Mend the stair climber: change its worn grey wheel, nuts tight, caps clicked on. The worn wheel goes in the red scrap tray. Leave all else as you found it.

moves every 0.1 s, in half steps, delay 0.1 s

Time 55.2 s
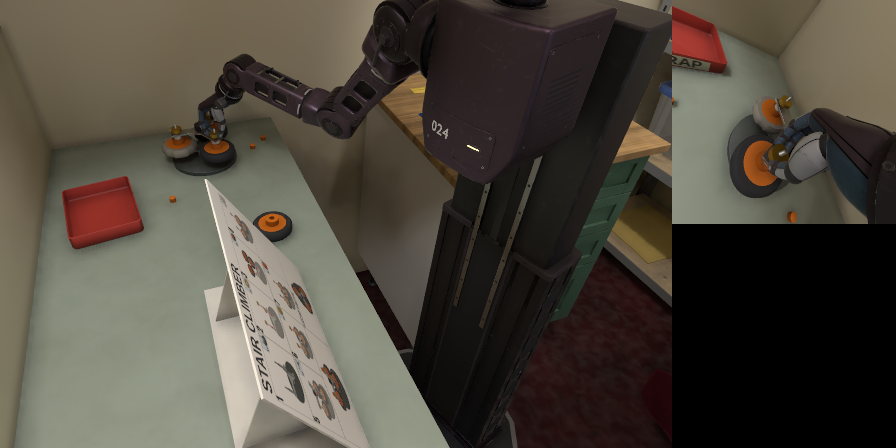C540 R424658525501600500407501536019t514524604i520556605m505555605r491534552l482533547e504621485

R500498500499388501500t500512496i499494498m500495498
R499498499500434503500t500502500i500499500m500499500r500500501l500500501
R500498497499494501500t499498500i500501500m500502500
R503498497499558499500t499496500i500504500m500504500e535544482
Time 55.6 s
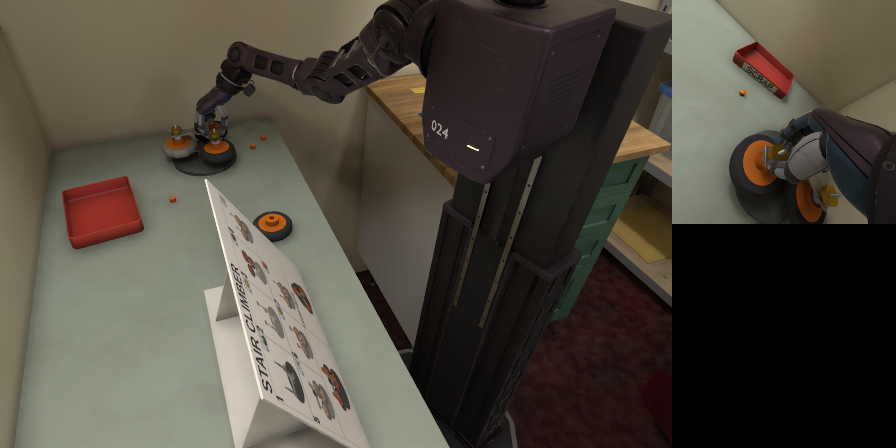C540 R424658525500600501406500465020t515523604i521556605m505555605r492533550l482533546e497607495

R503500497500602500500m500504500
R502498496501622501500i500502500
R500498494501626501500r500500502l500500501e501556431
R497498494500628500500t499499500i499500500m500501500
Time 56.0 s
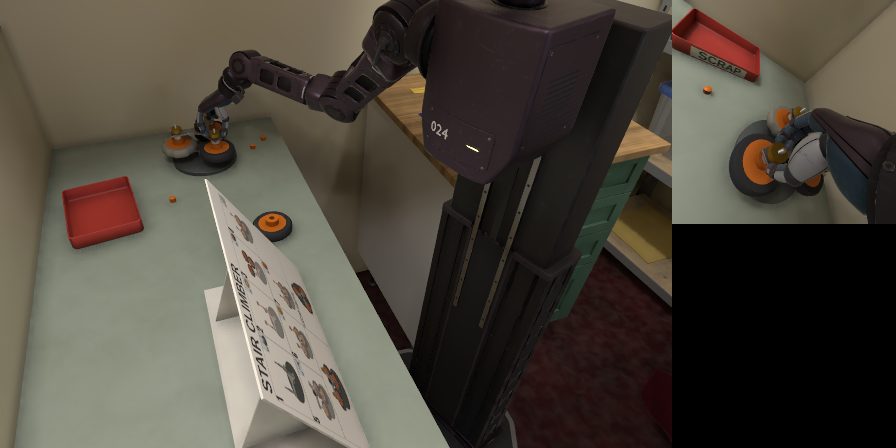C540 R424658525501600500402501521027t514519604i521560605m505559605r492533551l482533546e505618489

R497500494500630500500t499505500i499495500m500496500r500500504l501500503
R497500497501630499500
R499500496501616499500i500495500e411488433
R499498496503570497500i500499499m500501500l500500501
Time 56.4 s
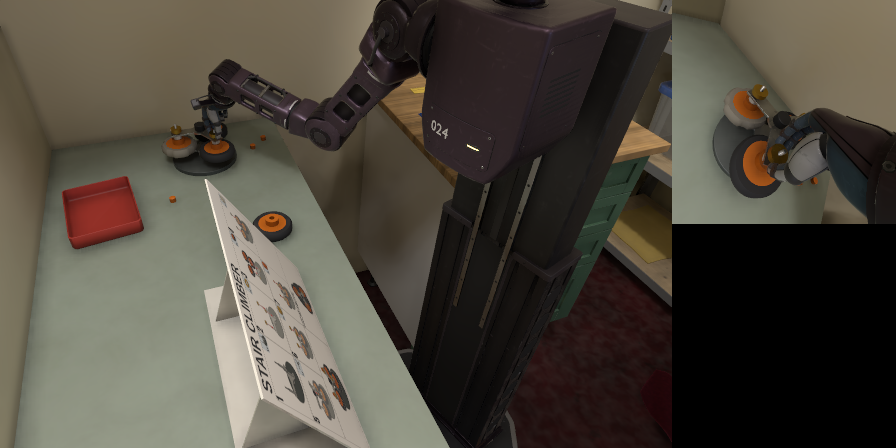C540 R424659525499600499455501589023t513522605i520557605m505557605r492533555l482533549e495624474

R500498497501512499500t502510497i499496499m500497499r500501498l500500499
R503498500501444499500t503518494i499492497m500493497r500500497l500500498
R503498500500398500500t502514496i499494499m500494498
R503498500500376500500t501514496i499493498m500494498r500500498l501500498
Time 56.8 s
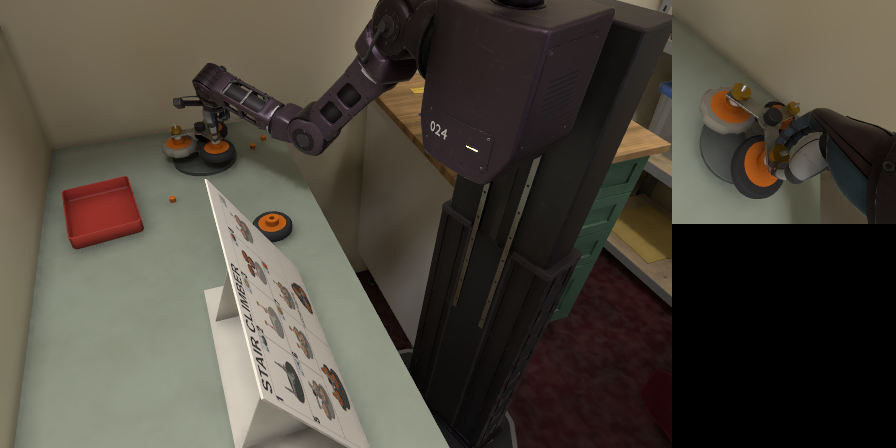C540 R424659525500600500469500595020t513523604i520556605m505556605r492534554l482533549e491624470

R500498500500370500500t501516495i499492498m500493498r500500498l501500498
R500498500500370500500t501518494i499490497m500492497r500500498
R500498500499370501500r500500498l500500498
R500498500497370500500r500500498
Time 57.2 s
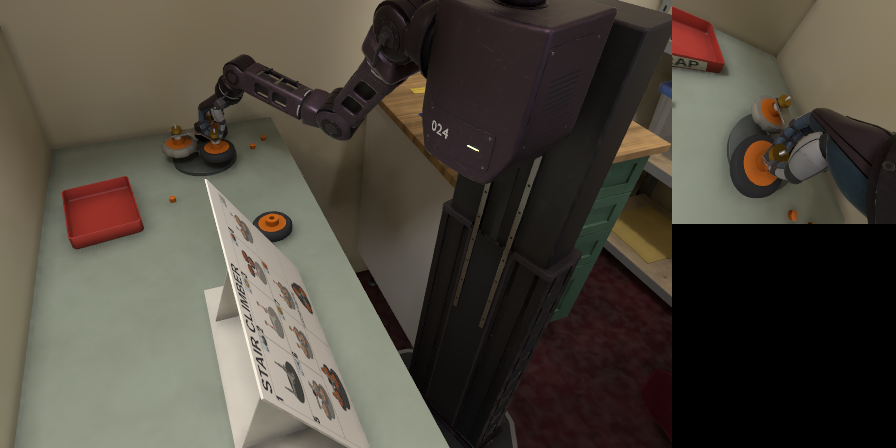C540 R424659525501600500407501538019t514524604i520556605m505555604r492533552l483533546e504621485

R500496500499386501500t500512496i499494498m500495498
R499496499500430503500t500503500i500499500m500499500r500500501l500500501
R500496497499486501500t499498500i500501500m500502500
R502498496499550499500t499497500i500503500m500504500e530536483
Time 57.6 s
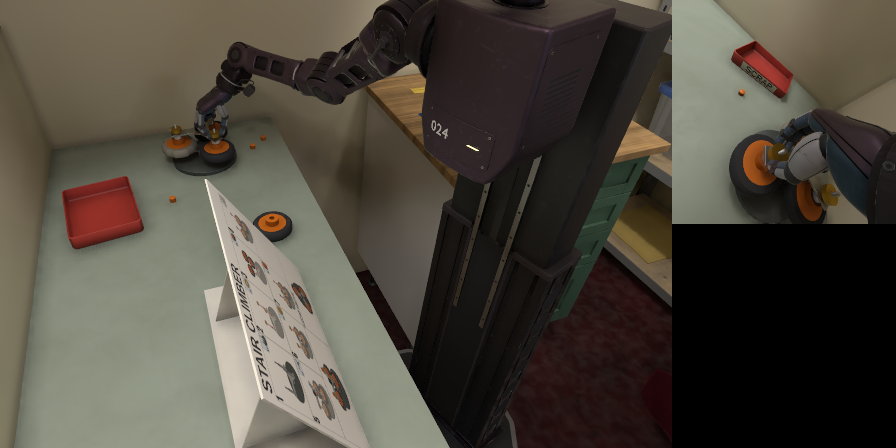C540 R424658525500600500406500466020t515523604i521556605m506555604r492533550l482533545e497608495

R503500497500596500500
R503498494500622500500e539570445
R500498494501628501500t500499500r500500501l501500501
R497500494501630501500t500499500m500501501r500500502l500500501
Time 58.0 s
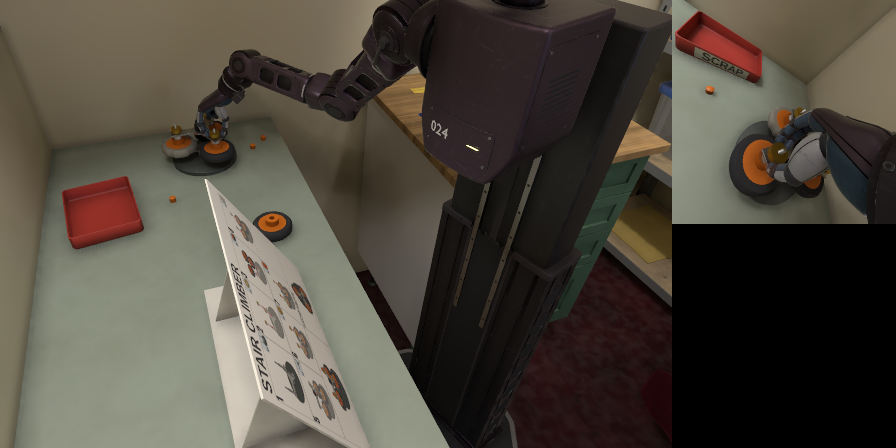C540 R424658525501600499402501519026t514520604i521559605m506559604r492533551l482533546e505618490

R497500497501630499500t499505500i499496500m500497501r500501504l500500504
R497498497501630499500t499504500
R499498496501620499500t499499500i499496500m500495500e408490430
R500498497501574499500t500504499i500499500m500499499
